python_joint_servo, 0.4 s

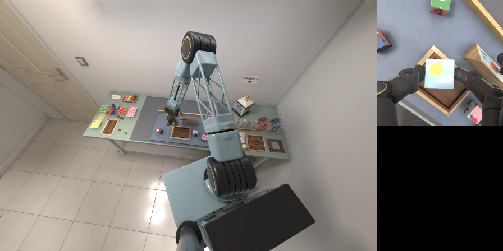R joints 11 62 19 114 57 -23 17, 689 39 155, 30 -7 -95, 17 -98 13, 39, tips 0 -33 176, 30 95 176, 0 29 178, -30 95 176. Torso joints 836. Base. Head -22 57. Camera 5 177 1154, 50 -20 -84, -37 -93 0
arm.servo_j([0.184, 1.083, 0.331, 1.985, 1.001, -0.407, 0.295])
arm.gripper.move(0.039)
arm.move_thumb(0.000, -0.033, 0.176)
arm.move_index(0.030, 0.095, 0.176)
arm.move_middle(0.000, 0.029, 0.178)
arm.move_ring(-0.030, 0.095, 0.176)
torso.move(0.836)
base.move(0.000, 0.000, 0.000)
head.move(-0.382, 0.999)

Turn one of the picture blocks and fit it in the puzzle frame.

arm.servo_j([0.268, 1.151, 0.457, 2.030, 0.907, -0.653, 0.625])
arm.gripper.move(0.025)
arm.move_thumb(0.000, -0.021, 0.173)
arm.move_middle(0.000, 0.011, 0.173)
